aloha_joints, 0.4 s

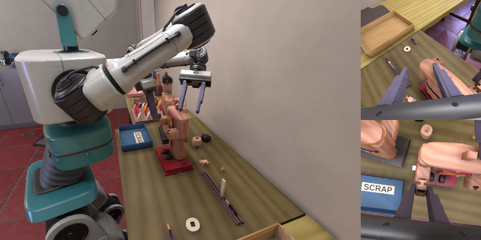R joints 122 15 -101 121 -75 78 116, 330 -25 207, 19 -5 -98, -24 -97 0, 26. L joints 92 -9 -79 42 -50 96 -82, 412 -162 262, -56 -47 -68, -65 76 1, 57. Torso joints 337. Base. Camera -1 -704 518, 52 75 -41, 83 -56 1
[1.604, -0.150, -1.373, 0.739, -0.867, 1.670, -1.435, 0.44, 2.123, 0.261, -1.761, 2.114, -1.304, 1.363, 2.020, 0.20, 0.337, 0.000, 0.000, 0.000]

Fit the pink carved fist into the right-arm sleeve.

[1.597, -0.144, -1.383, 0.756, -0.887, 1.653, -1.447, 0.44, 2.104, 0.259, -1.785, 2.120, -1.337, 1.343, 2.031, 0.00, 0.336, 0.000, 0.000, 0.000]
